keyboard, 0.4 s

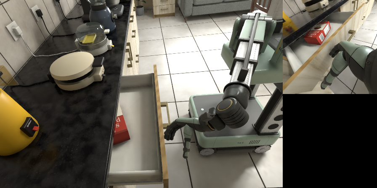R 54 580 333, -56 68 -46, -43 23 87, 93, tips 10 -22 119, 19 87 124, 5 85 126, -12 85 122. Camera 1398, -7 69 72, 99 11 0

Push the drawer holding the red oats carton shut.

> a87 x1 index -1 -1 0
